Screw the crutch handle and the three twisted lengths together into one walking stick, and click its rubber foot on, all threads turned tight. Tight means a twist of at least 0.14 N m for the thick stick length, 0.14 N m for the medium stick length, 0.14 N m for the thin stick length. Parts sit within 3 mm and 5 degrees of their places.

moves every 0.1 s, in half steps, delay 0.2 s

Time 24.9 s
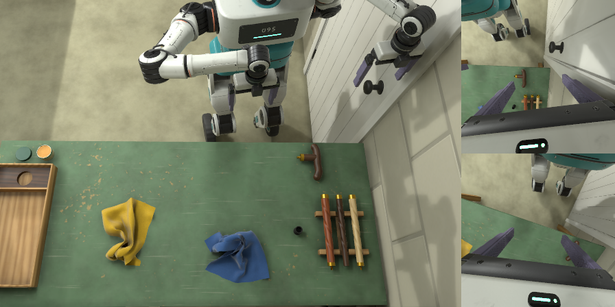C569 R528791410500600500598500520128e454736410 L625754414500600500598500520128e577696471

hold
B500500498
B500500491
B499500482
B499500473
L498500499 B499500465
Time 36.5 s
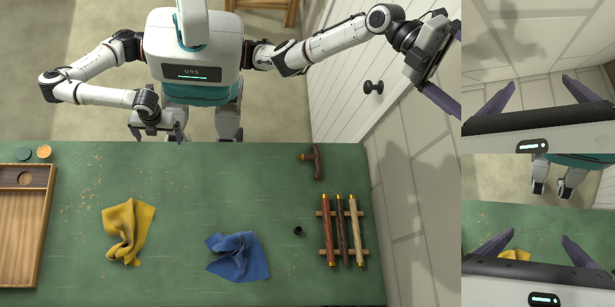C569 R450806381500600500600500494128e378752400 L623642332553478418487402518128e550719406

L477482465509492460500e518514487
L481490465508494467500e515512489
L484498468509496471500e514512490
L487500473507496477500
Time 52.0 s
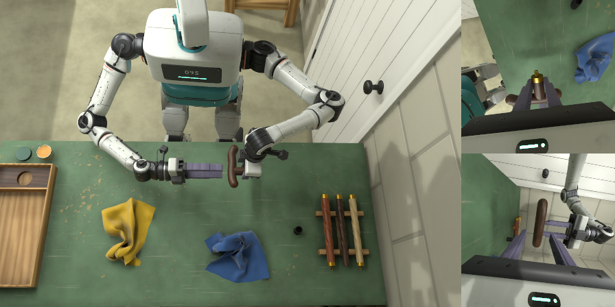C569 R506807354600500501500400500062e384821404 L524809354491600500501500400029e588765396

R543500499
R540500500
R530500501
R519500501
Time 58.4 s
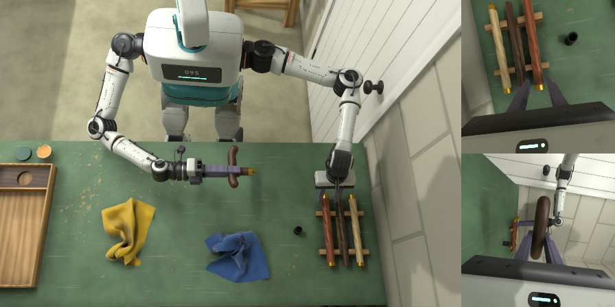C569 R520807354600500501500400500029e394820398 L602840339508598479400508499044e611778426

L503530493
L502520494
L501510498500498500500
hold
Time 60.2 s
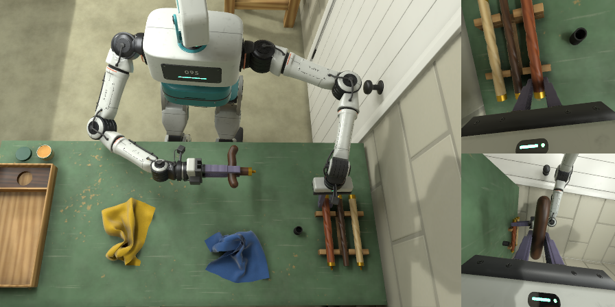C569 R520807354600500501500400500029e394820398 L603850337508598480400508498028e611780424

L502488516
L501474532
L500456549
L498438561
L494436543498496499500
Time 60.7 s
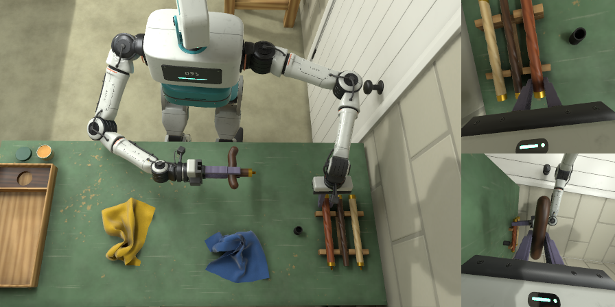C569 R520808353600501501501400500029e394820398 L603849337508597478400508499029e612780427

L487442527497488501500
L478442519497480503500
L466448511497474503500
L460456504496468505500
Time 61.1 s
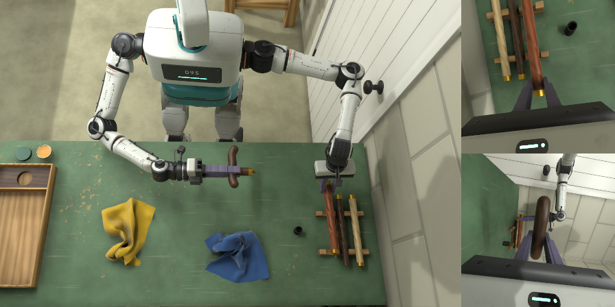C569 R520807354600500501500400500029e394820398 L602836348509597479400507494028e614779435

L458460503494464504500
L457460505493464506500
L457462505493464506500
L458466503494464504500
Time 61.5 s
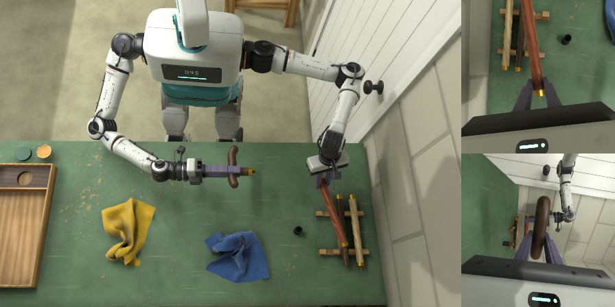C569 R520807354600500501500400500029e394820398 L595827350510597479404505474028e613777432

L459470501494464504500
L461476502494464504500
L463482503493464506500e492486482
L464486504495464507500e492486482
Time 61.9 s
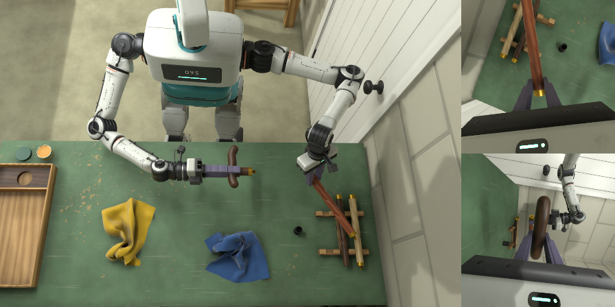C569 R520807354600500501500400500029e394820398 L585819351514597478417499444028e612775428

L464486504496464505500e491488479
L464488504494464504500e488490476
L464488504494464504500e488492476
L464486504494464504500e486486475
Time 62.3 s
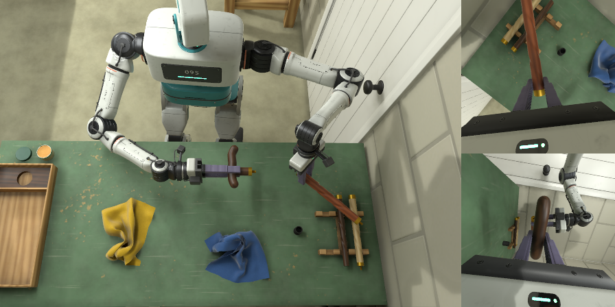C569 R520807354600500501500400500029e394820398 L577816351515597479436494423028e609772423

L464488505494464504500
L464488504494462504500
L464488504494464504500
L464488504495464502500
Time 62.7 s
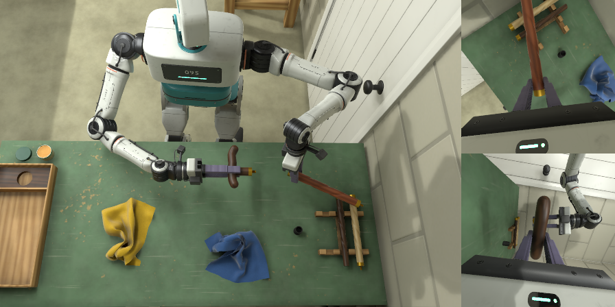C569 R520807354600500501500400500029e394820398 L569813352518596480461489409028e607770417

L462488505495466502500
L460488504497470503500e480478475
L458492503497478503500e478470479
L452494501497486501500e477468481
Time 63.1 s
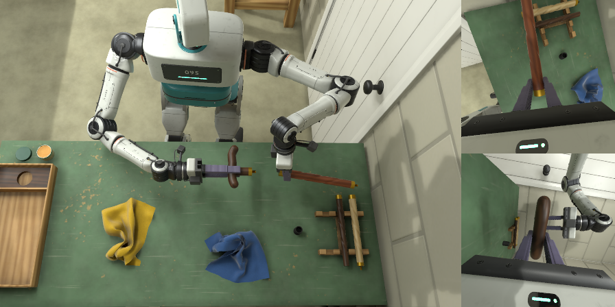C569 R520807354600500501500400500029e394820398 L560811353520596482488484402028e602767411

L451496500e474468479
L453498499e474476477
L465498502
L478500500
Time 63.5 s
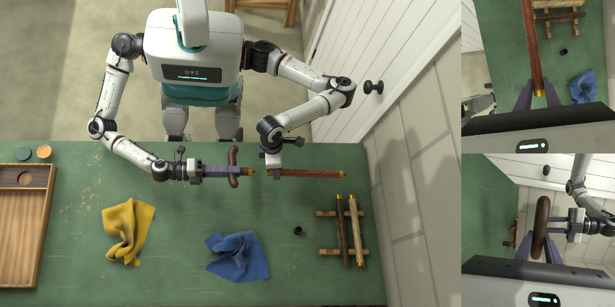C569 R520807354600500501500400500029e394820398 L552810354521596483500483402028e597760406

L491500501
hold
hold
hold
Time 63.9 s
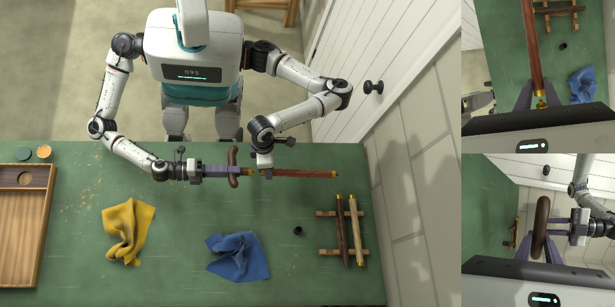C569 R520807354600500501500400500029e394820398 L545810354521596483500483402028e594759404

L496498499500498496500
L492498499499498491500e484480492
L487496499500500489500
L484496498500500489500
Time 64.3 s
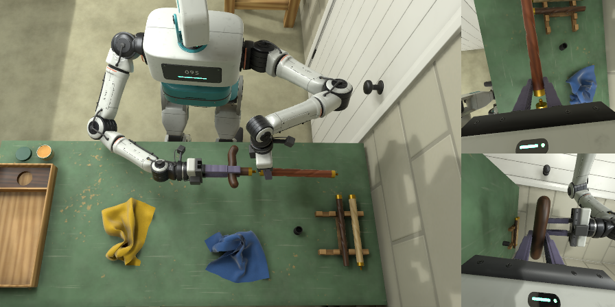C569 R520807354600500501500400500029e394820398 L544810354522596483500483402028e594759403

L484498498
L485500501
L487500501496500500500
L487498499487500499500
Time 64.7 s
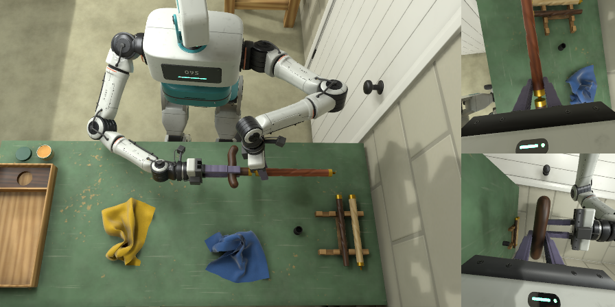C569 R520807354600500501500400500029e394820398 L541809353527595483500483402028e589755400

L493498497477500498500
L494498498470502499500
L498496499466502500500
L499496497466502500500
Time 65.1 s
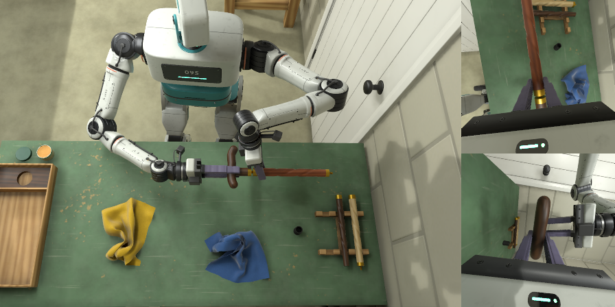C569 R520807354600500501500400500029e393820398 L539809353528593474500473404028e589755400

L497496497466502500500
L494498498467502498500e514548492
L496496499472502500500e509586478
L499498497481502499500e506582479
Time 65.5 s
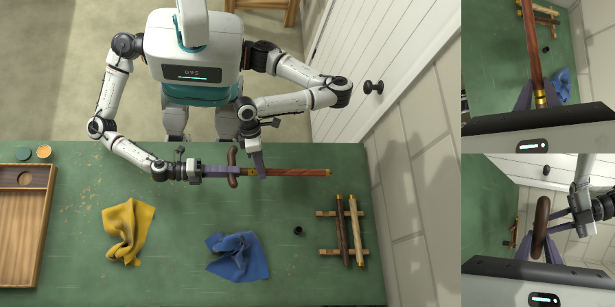C569 R520807354600500501500400500029e393820398 L539809352527583451499449414028e594756404

L506496500489502500500
L510498502
L511496500
hold
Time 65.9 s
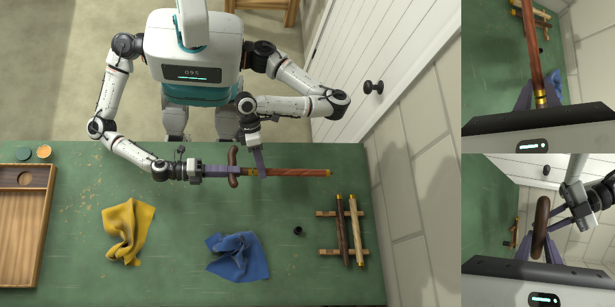C569 R520807354600501501501400500029e393820398 L540809352527574438499436423028e595771401

hold
hold
L504498500498500499510
hold
hold
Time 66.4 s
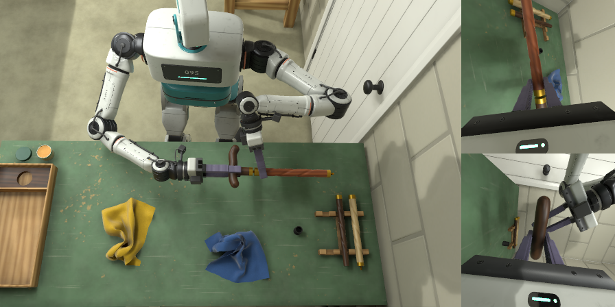C569 R521807354600500500500400500029e394820398 L540809352526574438499436423028e596771402

hold
L500500500
R500496500501500498500
L499502502503500499536
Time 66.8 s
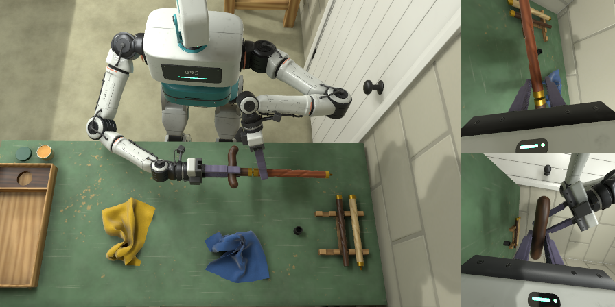C569 R520807354600502501502400500029e393819398 L541809352526574438499436423038e597771403

L497502501
L500502500501500503500
L506502500504504506500
R499496502 L513502501510508512500
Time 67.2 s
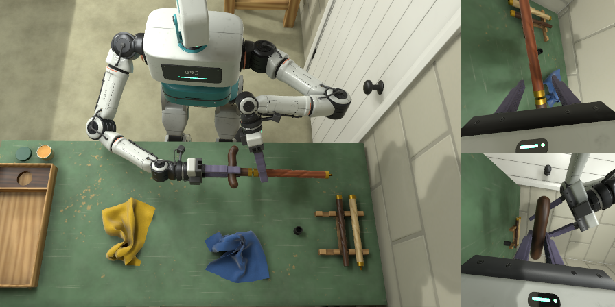C569 R520807354600502501502400500029e393819398 L540809352527574438499436423074e596771402

R497496501 L519504501516512519500
R493498502 L521504502519514522500
R489498502 L519502501521514523500
R483498500 L513502501522514526500
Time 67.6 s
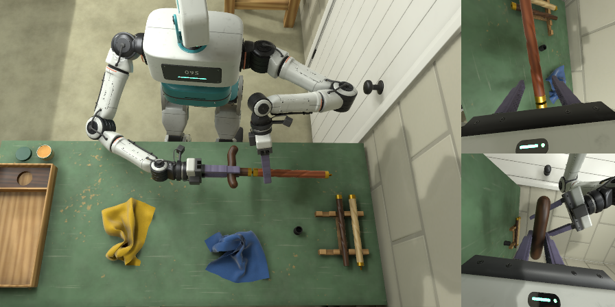C569 R519807354600502501502400500029e393819398 L544810352514582444500444417074e602773410

R478496500 L508502501522514527500
R474498501 L506500502522512527500
R470498499 L499500502522510526500
R467498498 L495500502522510526500
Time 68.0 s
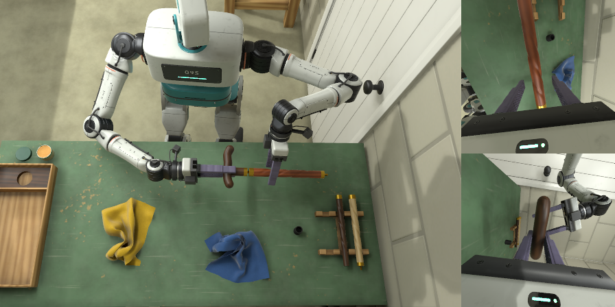C569 R515807354600502501502400500029e390819399 L547810352491591459500459409074e609775420

R464496499 L490500503522510527500
R461496502 L488500504522508527500
R460496500 L486498503522506527500
R458498499 L482498502522504527500
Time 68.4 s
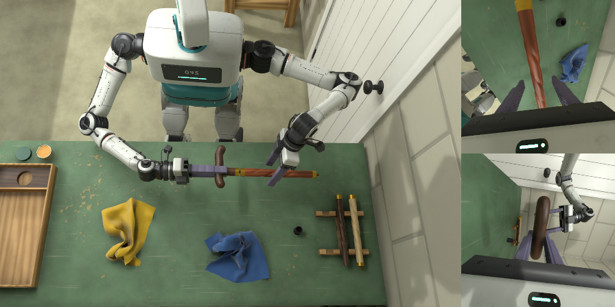C569 R508807354600502501502400500029e385820402 L545810353470592476500475403074e610777422

R457498501e474500518 L480498501521502529500
R454498502e473498520 L480500503521502529500
R453498499e475500520 L480498503522502527500
R451496499 L476498502522500527500
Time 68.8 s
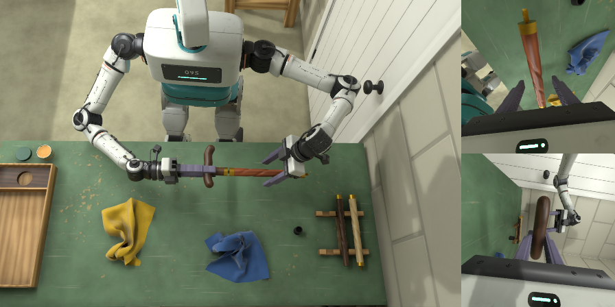C569 R498807354600502501502400500029e379819405 L541810353449586493501492400074e609779420

R451498499 L473498503521498529500
R452498501 L476496502521498529500
R452496501e485512522 L476496502522498527500
R453496499e490514522 L476498502523496528500
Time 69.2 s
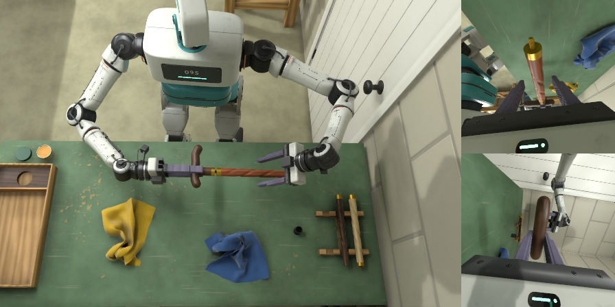C569 R487807354600502501502400500029e373819410 L536809354432573506501509400074e608781418

R453498499 L476496502523494528500
R455498500 L477496500521492529500
R456498498 L477496500522490527500
R460498500 L478496500522490527500
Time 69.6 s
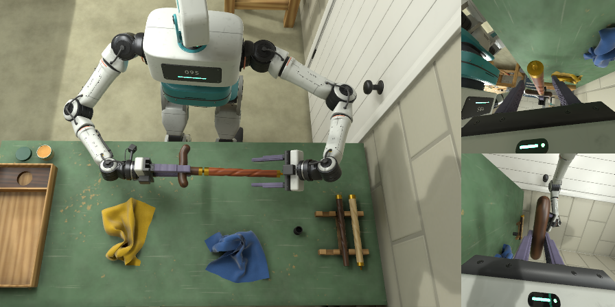C569 R477807354600502501502400500029e370820415 L531808354417554515500526403074e606784415

R461498500 L480496501522490527500
R463496501e495510513 L483496500522488526500
R466496500e499514513 L485496499522486526500
R470498499 L487496499520486525500
